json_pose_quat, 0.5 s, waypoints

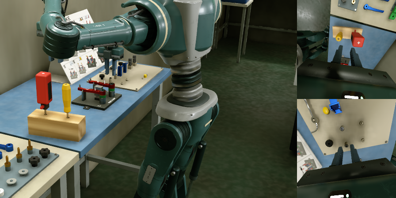R 455 -186 50, 0 0 -100, -99 -17 0, 23. L 314 329 276, 0 0 -100, 99 16 0, 25. Base. Camera -663 1384 734, 46 -80 -39, -86 -52 4
{"right": {"position": [0.455, -0.186, 0.050], "rotation": [0.001, -0.764, 0.646, 0.002], "gripper": 0.023}, "left": {"position": [0.314, 0.329, 0.276], "rotation": [0.001, 0.646, 0.763, -0.002], "gripper": 0.025}, "base": [0.000, 0.000, 0.000]}

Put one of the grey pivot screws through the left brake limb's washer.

{"right": {"position": [0.455, -0.185, 0.034], "rotation": [0.002, -0.763, 0.646, 0.001]}, "left": {"position": [0.314, 0.328, 0.276]}}
